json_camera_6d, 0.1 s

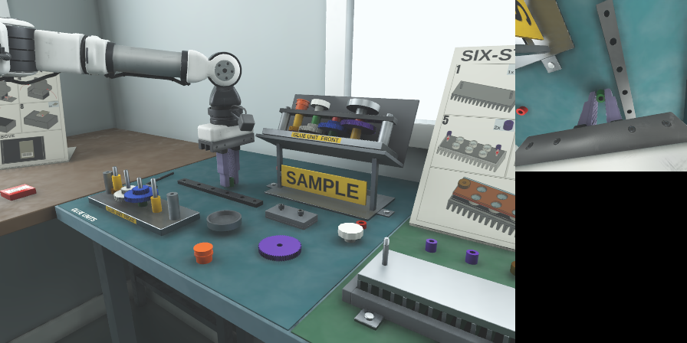R -60 16 784, 3 95 31, -71 24 -66, 15. Base. Camera 269, -4 -95 -30
{"arm": {"position": [-0.060, 0.016, 0.784], "rotation": [0.703, 0.199, -0.683, -0.711, 0.238, -0.662], "gripper": 0.015}, "base": [0.000, 0.000, 0.000]}

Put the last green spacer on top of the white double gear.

{"arm": {"position": [-0.072, -0.004, 0.771], "rotation": [0.703, 0.199, -0.683, -0.711, 0.238, -0.662], "gripper": 0.000}, "base": [0.000, 0.000, 0.000]}
